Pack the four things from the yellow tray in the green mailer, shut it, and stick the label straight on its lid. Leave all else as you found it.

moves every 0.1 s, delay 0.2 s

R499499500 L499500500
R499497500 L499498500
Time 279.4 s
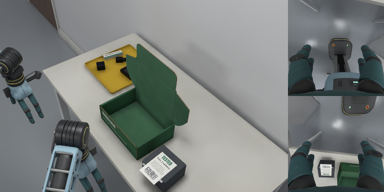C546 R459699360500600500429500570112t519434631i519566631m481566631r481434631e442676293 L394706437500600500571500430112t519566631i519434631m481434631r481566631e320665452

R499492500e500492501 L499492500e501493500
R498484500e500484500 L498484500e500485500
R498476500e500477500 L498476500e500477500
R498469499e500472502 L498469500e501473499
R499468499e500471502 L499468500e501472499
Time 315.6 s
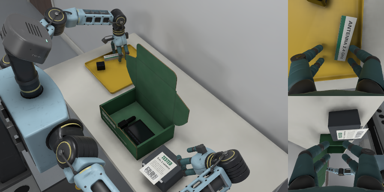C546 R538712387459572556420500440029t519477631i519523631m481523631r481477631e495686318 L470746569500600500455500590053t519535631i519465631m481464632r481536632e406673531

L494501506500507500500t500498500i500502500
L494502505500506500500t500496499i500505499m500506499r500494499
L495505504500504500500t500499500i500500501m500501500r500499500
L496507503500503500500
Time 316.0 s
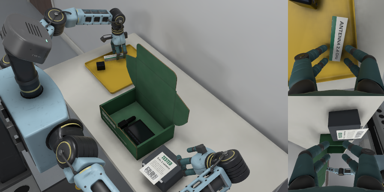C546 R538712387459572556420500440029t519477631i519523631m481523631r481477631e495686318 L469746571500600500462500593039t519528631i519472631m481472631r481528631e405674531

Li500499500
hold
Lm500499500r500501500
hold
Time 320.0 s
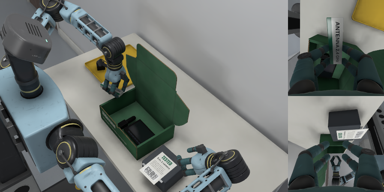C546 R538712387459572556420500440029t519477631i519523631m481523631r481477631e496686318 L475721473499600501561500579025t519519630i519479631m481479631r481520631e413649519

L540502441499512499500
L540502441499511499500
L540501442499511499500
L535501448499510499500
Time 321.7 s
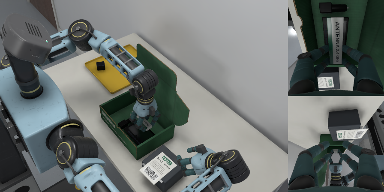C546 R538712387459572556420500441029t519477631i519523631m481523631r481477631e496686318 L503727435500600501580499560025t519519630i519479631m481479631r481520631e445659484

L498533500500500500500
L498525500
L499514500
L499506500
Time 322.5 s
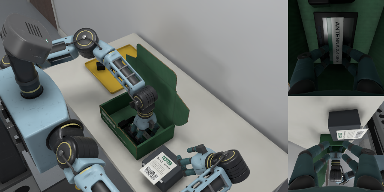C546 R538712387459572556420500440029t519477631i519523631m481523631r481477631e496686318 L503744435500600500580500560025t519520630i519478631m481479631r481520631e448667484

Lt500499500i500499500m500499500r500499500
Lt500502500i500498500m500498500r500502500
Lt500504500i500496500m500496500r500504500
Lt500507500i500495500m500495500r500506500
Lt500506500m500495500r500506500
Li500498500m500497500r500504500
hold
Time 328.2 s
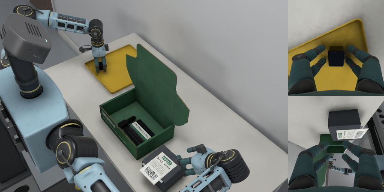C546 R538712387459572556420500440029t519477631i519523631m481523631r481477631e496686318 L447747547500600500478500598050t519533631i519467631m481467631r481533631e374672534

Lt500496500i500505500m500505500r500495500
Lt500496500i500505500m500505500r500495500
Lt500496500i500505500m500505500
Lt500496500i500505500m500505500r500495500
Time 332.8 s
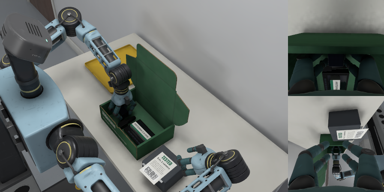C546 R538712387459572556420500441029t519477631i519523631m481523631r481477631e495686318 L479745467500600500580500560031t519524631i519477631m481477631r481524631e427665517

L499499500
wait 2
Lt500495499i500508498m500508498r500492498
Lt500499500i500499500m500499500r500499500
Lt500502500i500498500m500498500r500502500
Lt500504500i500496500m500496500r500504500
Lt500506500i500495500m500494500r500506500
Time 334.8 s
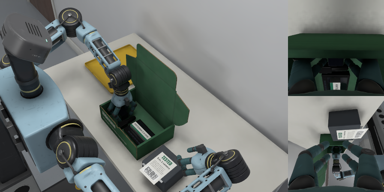C546 R538711387459572556420500440029t519477631i519523631m481523631r481477631e496685318 L479747467500600500580500560045t519531631i519469631m481469631r481531631e427665517

R499468501e502472501 L498469500e500473500
R498469501e502471501 L498469500e500472500
R499469500e501471501 L499469501e500472500
R498471500e501471501 L499471501e501472499
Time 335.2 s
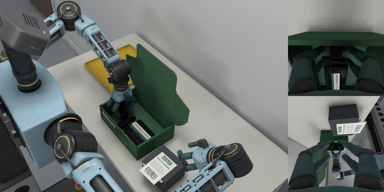C546 R538703387459572556420500441029t519477631i519523631m481523631r481477631e496678318 L479739467500600500580500560045t519531631i519469631m481469631r481531631e427657516

R498472500e501471501 L499472500e501473499
R498472500e501472501 L499473500e501473499
R499473500e501472501 L499473500e501474499
R499473500e501473501 L499474500e501475499
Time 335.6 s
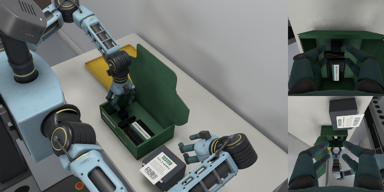C546 R538693387459572556420500440029t519477631i519523631m481523631r481477631e496668318 L479729467500600500580500560045t519531631i519469631m481469631r481531631e427647517

R498475500e501474501 L499475500e501476500
R498474500e501473501 L498474500e501475500
R498472500e501471501 L498472500e501473500
R498472500e501470500 L498473500e501472499
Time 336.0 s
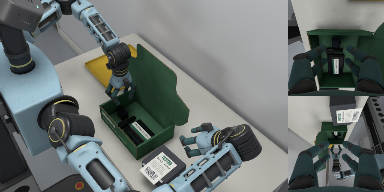C546 R538685387459572556420500440029t519477631i519523631m481523631r481477631e496660318 L479721467500600500580500560045t519531631i519469631m481469631r481531631e427638516

R498477500e500473500 L499477501e502475499
R498484501e500479500 L499485501e502482499
hold
hold
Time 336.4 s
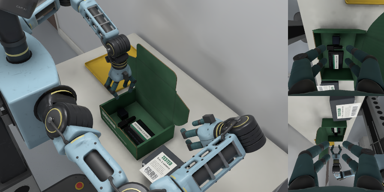C546 R538676387459572556420500440029t519477631i519523631m481523631r481477631e496650318 L479711467500600500580500560045t519531631i519469631m481469631r481531631e427629516

R499498500
hold
hold
hold
B498498500
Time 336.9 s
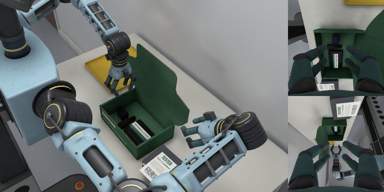C546 R538674387459572556420500440029t519477631i519523631m481523631r481477631e495648318 L479709467500600500580500560045t519531631i519469631m481469631r481531631e427627516

B492490500
B482479501
L498498496 B472468501
B465460501
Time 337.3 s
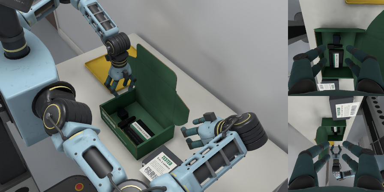C546 R538674385459572555420500440029t519477631i519523631m481523631r481477631e495648316 L479710465500600499580500560045t519531631i519469631m481469631r481531631e427627514

B463457500
B465460500
B471467500
B480477501
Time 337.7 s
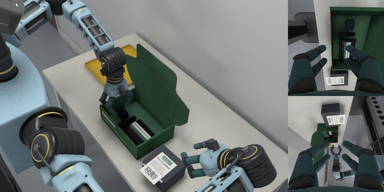C546 R536674361459572556420500440029t519477631i519523631m481523631r481477631e494648295 L477709441500600500580500560045t519531631i519469631m481469631r481531631e425626494

B491489501
hold
hold
hold
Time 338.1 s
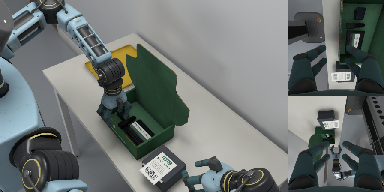C546 R535674351459572556420500440029t519477631i519523631m481523631r481477631e494647282 L476709430500600500580500561045t519531631i519469631m481469631r481531631e424627481

hold
hold
hold
hold
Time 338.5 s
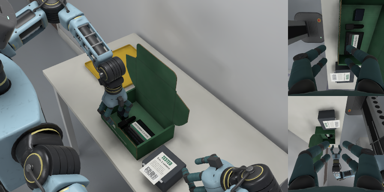C546 R536674352458572556420500440029t519477631i519523631m481523631r481477631e493648282 L476709431500600500580500561045t519531631i519469631m481469631r481531631e424627481

hold
hold
R499497504503499499500
R501492511508497496500
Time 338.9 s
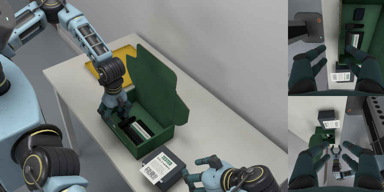C546 R535674352458572556420500440029t519477631i519523631m481523631r481477631e493647282 L476709431500600500580500561045t519531631i519469631m481469631r481531631e424627481

R503486522514494493500
R505479535521492489500
R507472547528491486500
R509464558534491482500
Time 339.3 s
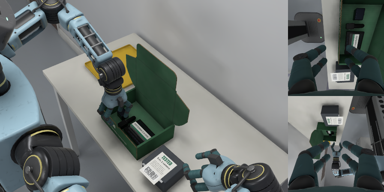C546 R536671356459568561423510437029t519477631i519523631m481523631r481477631e494647283 L476709431500600500580500561045t519531631i519469631m481469631r481531631e424627481

R512457566540492479500
R515451573544495476500e518485517
R520447579547501474500e521488521
R526448582547508474500e523494525
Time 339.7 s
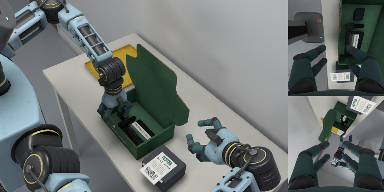C546 R540659376463548580436549441029t519477631i519523631m481523631r481477631e498642286 L476709431500600500580500561045t519531631i519469631m481469631r481531631e424627481

R533453582544516475500e524497529
R541465579538524477500e525500534
R548485575528532480500
R551511570515538485500
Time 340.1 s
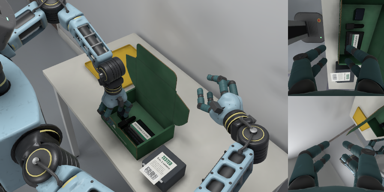C546 R548643401475514596451584475029t519477631i519523631m481523631r481477631e506638295 L476709431500600500580500561045t519531631i519469631m481469631r481531631e424627481

R551539562501541494500e522521540
R545560549487540507500e518520538
R531575533475535520500e513513534
R511584520466526531500e509510528
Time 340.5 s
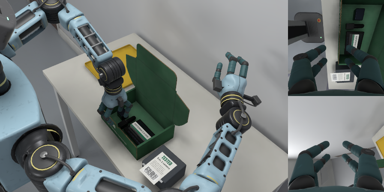C546 R568644427519493598467594513030t519477631i519523631m481523631r481477631e514641308 L476709431500600500580500561045t519531631i519469631m481469631r481531631e424627481

R497584505461518536500e508508527
R493575491461511538500e507509527
R490561481465505538500e506510526
R482546478470498538500e504511524
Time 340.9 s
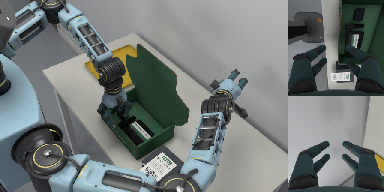C546 R574672433542538582440580494030t519477631i519523631m481523631r481477631e517645318 L476709431500600500580500561045t519531631i519469631m481469631r481531631e424626480

R470533479477490538500e503513523
R459520482484484537500e503512522
R454508485490481535500e501512519
R455499488495480531500
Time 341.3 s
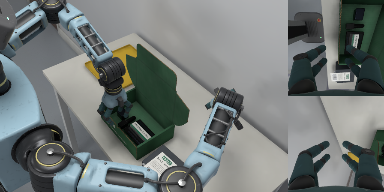C546 R568689426514576563414541470030t519477631i519523631m481523631r481477631e519649325 L476709431500600500580500561045t519531631i519469631m481469631r481531631e424627480

R459493490499480526500
R466490492502483521500
R474490493503486516500
R483492495502491510500
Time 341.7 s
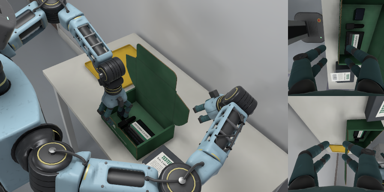C546 R552689421473577557415509448030t519477631i519523631m481523631r481477631e519652330 L476709431500600500580500561045t519531631i519469631m481469631r481531631e424626480

R491495497501495505500
hold
hold
R498499500
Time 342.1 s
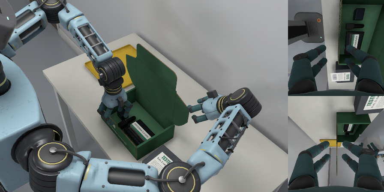C546 R547687420459572556420501440030t519477631i519523631m481523631r481477631e519653332 L476709431500600500580500561045t519531631i519469631m481469631r481531631e424626480

R498499500500500500500
hold
R498500501 L497499504499500499500t500495500i500505500m500505500r500495500
R497501502 L494498513498499497500
R496503503 L489497526495498495500m500505500r500495500
R495505505 L484495541492497493500t500496500i500505500m500505500r500495500
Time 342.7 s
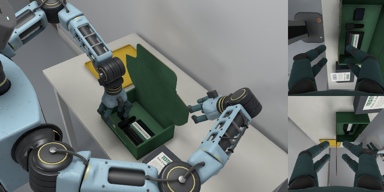C546 R547687420458572555420500440030t519477631i519523631m481523631r481477631e519653332 L476709431500600500580500560043t519530631i519470631m481470631r481530631e424626481

R494506506 L480494553490496491500t500496500i500505500m500505500r500495500
R493507507500500500500 L477493561489496489500t500496500i500505500m500505500r500495500
R492508507 L476492563488495488500t500496500i500505500m500505500r500495500
R492509508 L476492563488495488500t500496500i500504500m500505500r500495500
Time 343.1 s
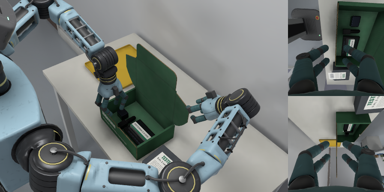C546 R546689421458572555420500440030t519477631i519523631m481523631r481477631e519654332 L472708443508599492578499563031t519524631i519476631m481476631r481524631e410627490

R492510508 L476493563489495489500t500496500i500504500m500505500r500495500
R493510507 L476494564489495489500t500496500i500504500m500505500r500495500
R494509506 L476494564489495489500t500496500i500504500m500505500r500495500
R495507505 L476493564488495489500t500496500i500504500m500505500r500495500
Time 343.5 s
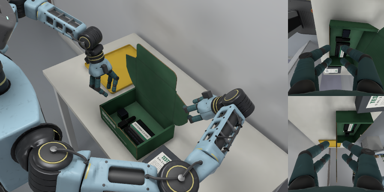C546 R544692424458572555420500440030t519477631i519523631m481523631r481477631e519655333 L465705464522595479574497567021t519519631i519481631m481482631r481518631e382634499

R495507505 L477493564488496489500t500496500i500504500m500505500r500495500
R495506504 L480493564488496488500t500496500i500504500m500505500r500495500
R495506504 L488494564489495488500t500496500i500504500m500505500r500495500
R495506504 L500495563489495488500t500496500i500504500m500505500r500495500e507502501
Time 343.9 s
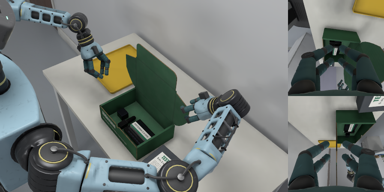C546 R542694426458572555420500440030t519477631i519523631m481523631r481477631e518657334 L458703482534589469570498571013t519514631i519485631m481487631r481513631e362640497

R496507504 L515496560489495489500t500496500i500504500m500505500r500495500e527501507
R496507504 L532498553490496489500t500496500i500504500r500496500e545502510
R496506504 L545500545492496491500t500496500i500504500
R496505504 L553501537494496492500t500496500i500504500
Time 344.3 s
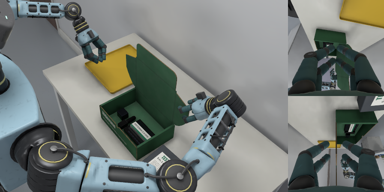C546 R540697428458572555420500440030t519477631i519523631m481523631r481477631e518658335 L455701506549576458566499575002t519509631i519490631m481493631r481507631e361642497

R496505504 L554502524495497493500t500498499i500504498m500507497r500494497
R496506503 L548504505496498495500t500496498i500507497m500510496r500491496
R495505503 L539506489t500497498i500506497m500508497r500492497
R495504502 L528506479499499498500t500497499i500505498m500507497
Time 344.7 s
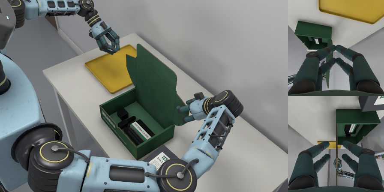C546 R540699430458572555420500440030t519477631i519523631m481523631r481477631e518659336 L471701521558567453563500578000t519506631i519493631m481494632r481507632e381645499

R496503502 L518505478
Lr500493497
L503501492m500506497
Li500504498r500494497
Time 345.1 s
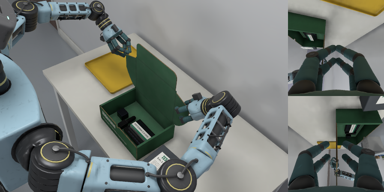C546 R538701431458572555420500440030t519477631i519523631m481523631r481477631e518660337 L482703517560564452562500579000t519506631i519493631m481494632r481506632e390647498

Lt500498499
Lm500506497
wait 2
Lm500505497r500495497
R499499498 L499499498
hold
Lm500505498r500495498
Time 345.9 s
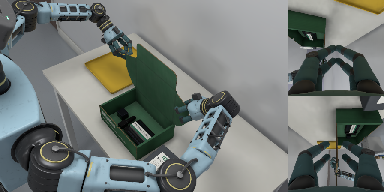C546 R538701431458572555420500440030t519477631i519523631m481523631r481477631e518660337 L483704515561564453562500579000t519506631i519493631m481494631r481506631e389648498

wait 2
Rt500505500i500495500m500495500r500505500
Lr500496498
Rt500505500i500495500m500495500r500505500
Rt500505500i500495500m500495500r500505500 Lm500504498
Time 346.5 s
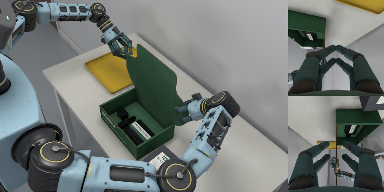C546 R538701431458572555420500440028t519478631i519522631m481522631r481478631e518660337 L483704515560564453562500579000t519506631i519493631m481494631r481506631e389647499

Rt500505500i500495500m500495500r500505500 Lt500498499
Rt500505500i500495500m500495500r500505500 Li500503498
Rt500505500i500495500m500495500r500505500
Rt500505500i500495500m500495500r500505500
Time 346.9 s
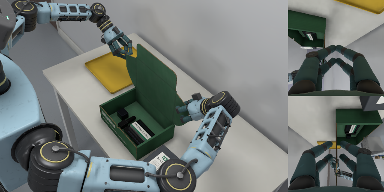C546 R538701431458572555420500440014t519485631i519516631m481516631r481484631e518660337 L483704515560564453562500579000t519506631i519493631m481494631r481506631e389647499

Rt500505500i500495500m500495500r500505500
Rt500505500i500495500m500495500r500505500
Rt500505500i500495500m500495500r500505500
Rt500501499i500498499m500498499r500501499
